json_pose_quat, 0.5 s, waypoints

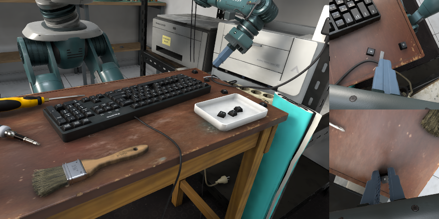R 566 -415 17, -6 10 -99, 86 51 0, 15. L 469 290 55, -36 -43 -83, -76 65 0, 0. Base. Camera 921 -359 289, -64 60 -49, 65 75 7
{"right": {"position": [0.566, -0.415, 0.017], "rotation": [0.053, -0.496, -0.866, -0.029], "gripper": 0.015}, "left": {"position": [0.469, 0.290, 0.055], "rotation": [0.265, 0.402, -0.868, 0.123], "gripper": 0.000}, "base": [0.000, 0.000, 0.000]}

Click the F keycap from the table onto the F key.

{"right": {"position": [0.557, -0.371, 0.052], "rotation": [0.050, -0.546, -0.835, -0.032], "gripper": 0.012}}
